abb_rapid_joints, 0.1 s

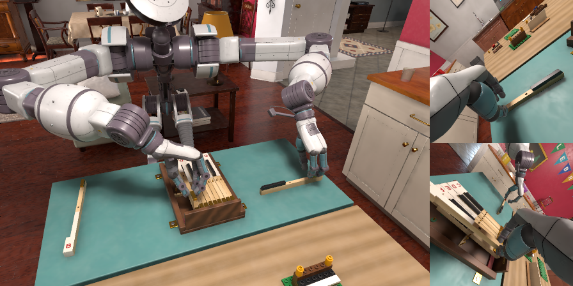R joints 129 35 -93 93 114 -48 -56, 794 39 101, 28 14 -95, -18 98 9, 6, tips 20 44 154, 29 70 155, 6 71 155. L joints 146 78 -115 117 54 -62 57, 720 446 60, 4 11 -99, -99 -15 -6, 20, tips 21 -38 153, 30 -79 155, 6 -78 154. Torso joints 288. Base. Camera 1414 -12 651, -83 16 -54, 18 98 1
T_ROB_R: MoveAbsJ [128.7,35.2,-92.6,93.2,114.1,-48.0,-56.3], vmax, fine, tool0;
T_ROB_R: g_MoveTo 6.4;
T_ROB_R: Set_thumb [19.6,43.7,154.0];
T_ROB_R: Set_index [29.1,70.2,155.2];
T_ROB_R: Set_middle [5.8,70.8,155.2];
T_ROB_L: MoveAbsJ [145.8,77.6,-115.0,117.3,54.4,-62.4,57.4], vmax, fine, tool0;
T_ROB_L: g_MoveTo 20.3;
T_ROB_L: Set_thumb [21.0,-37.7,153.1];
T_ROB_L: Set_index [29.7,-78.6,154.7];
T_ROB_L: Set_middle [5.8,-78.3,154.5];
Set_torso [288.2];
Set_base [0.0,0.0,0.0];

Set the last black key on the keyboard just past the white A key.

T_ROB_R: MoveAbsJ [128.9,35.4,-93.9,94.5,111.5,-46.1,-53.0], vmax, fine, tool0;
T_ROB_R: g_MoveTo 0.0;
T_ROB_R: Set_thumb [19.6,49.7,152.0];
T_ROB_R: Set_index [30.1,67.2,154.2];
T_ROB_R: Set_middle [5.8,69.8,154.2];
T_ROB_L: MoveAbsJ [144.0,77.8,-115.2,117.5,52.0,-60.8,59.1], vmax, fine, tool0;
T_ROB_L: g_MoveTo 20.5;
T_ROB_L: Set_thumb [21.0,-37.9,153.1];
T_ROB_L: Set_index [29.7,-78.5,154.7];
T_ROB_L: Set_middle [6.0,-78.8,154.5];
Set_base [-0.1,0.0,0.0];
